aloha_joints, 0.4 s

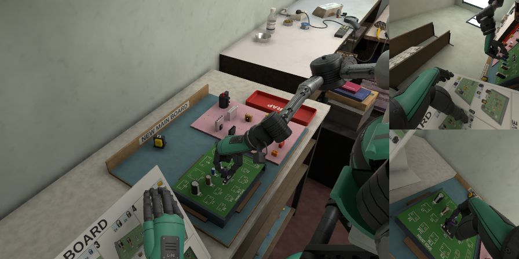R joints 70 25 -90 116 22 -79 79, 422 62 99, 9 4 -99, 96 28 10, 4, tips 17 33 123, 19 60 125, 6 45 63, -10 43 56, -22 42 50. L joints 107 119 -123 117 2 41 42, 397 362 220, 74 -33 -59, -27 65 -71, 96, tips 15 12 123, 21 -106 124, 4 -106 125, -13 -107 122, -28 -104 102. Torso joints 275. Base. Camera 106 604 765, 48 -61 -63, -80 -60 -3
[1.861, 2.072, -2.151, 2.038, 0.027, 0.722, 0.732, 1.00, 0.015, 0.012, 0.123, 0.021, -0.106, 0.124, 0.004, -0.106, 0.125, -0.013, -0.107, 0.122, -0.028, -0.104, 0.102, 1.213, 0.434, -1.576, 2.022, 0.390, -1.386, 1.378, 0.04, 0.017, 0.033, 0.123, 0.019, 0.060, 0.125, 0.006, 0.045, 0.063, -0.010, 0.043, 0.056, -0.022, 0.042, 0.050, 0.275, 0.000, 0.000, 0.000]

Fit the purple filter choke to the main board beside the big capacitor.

[1.861, 2.072, -2.150, 2.040, 0.027, 0.722, 0.733, 1.00, 0.015, 0.012, 0.123, 0.021, -0.106, 0.124, 0.004, -0.106, 0.125, -0.013, -0.107, 0.122, -0.028, -0.104, 0.102, 1.174, 0.078, -1.563, 1.721, 0.340, -1.621, 1.576, 0.00, 0.020, 0.053, 0.116, 0.019, 0.041, 0.117, 0.006, 0.045, 0.063, -0.010, 0.043, 0.056, -0.021, 0.041, 0.051, 0.275, 0.000, 0.000, 0.000]
